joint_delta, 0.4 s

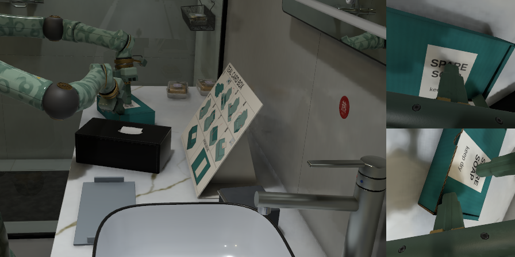R joints 82 38 -82 104 77 -57 -56, 580 -55 72, 42 52 -74, 47 57 67, 0. L joints 97 11 -89 60 119 -91 86, 625 28 73, 5 -22 -98, 18 -96 22, 0. Torso joints 243. Base. Camera 213 -1659 658, 34 86 -37, 94 -35 5

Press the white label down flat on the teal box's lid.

R494497498494497504496500 L496494501482495503488500 B500500500
